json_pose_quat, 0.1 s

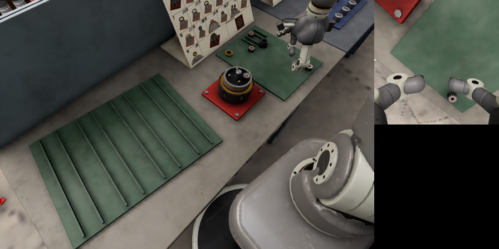R 396 -376 98, 0 1 -100, 76 -65 -1, 32, tips 0 -29 157, 30 125 157, 0 26 160, -30 125 157. Base. Camera 137 269 670, 41 -29 -86, -60 -80 -2
{"arm": {"position": [0.396, -0.376, 0.098], "rotation": [0.004, -0.908, -0.419, 0.000], "gripper": 0.032, "thumb": [0.000, -0.029, 0.157], "index": [0.030, 0.125, 0.157], "middle": [0.000, 0.026, 0.160], "ring": [-0.030, 0.125, 0.157]}, "base": [0.000, 0.000, 0.000]}

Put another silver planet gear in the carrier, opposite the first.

{"arm": {"position": [0.382, -0.428, 0.082], "rotation": [-0.001, -0.911, -0.411, 0.001], "thumb": [0.000, -0.029, 0.158], "index": [0.030, 0.124, 0.157], "middle": [0.000, 0.027, 0.160], "ring": [-0.030, 0.126, 0.157]}}
